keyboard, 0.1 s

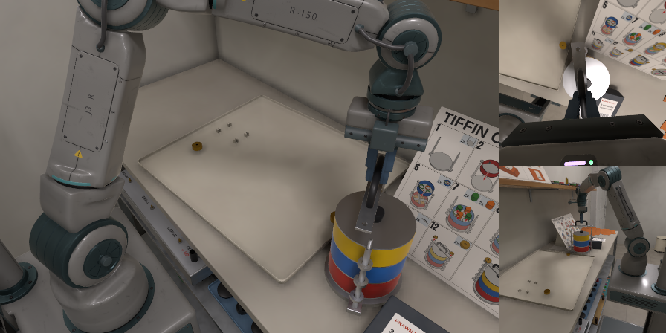R 183 406 454, 1 100 -1, 92 -1 -40, 11. Base. Camera 668, -3 64 77, 100 5 0

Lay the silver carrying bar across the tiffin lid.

> d1 f4 s1 x10
